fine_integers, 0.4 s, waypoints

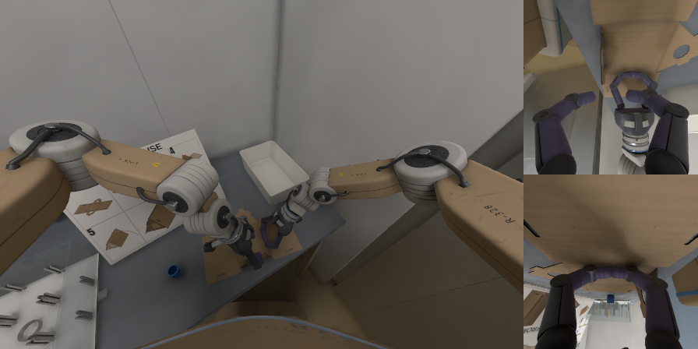R 354 -7 1, -18 54 -82, -94 -33 -1, 0, tips 0 -5 128, 0 5 128. L 293 12 101, 12 -36 -93, 94 33 0, 40, tips 0 29 130, 0 -28 131. Base. Camera 98 -1 607, 69 0 -73, -1 -100 0
35445,-664,106,-22087,15646,6796,0,0,-531,12770,0,520,12820,29266,1236,10055,16297,22889,-3176,4047,0,2882,13021,0,-2825,13054,0,0,0

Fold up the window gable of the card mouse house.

35361,-753,-535,-22099,15693,6801,0,0,642,12046,0,-1374,11583,37896,4311,8872,16418,23116,-3673,4070,0,2844,12981,0,-2819,13045,12,19,0
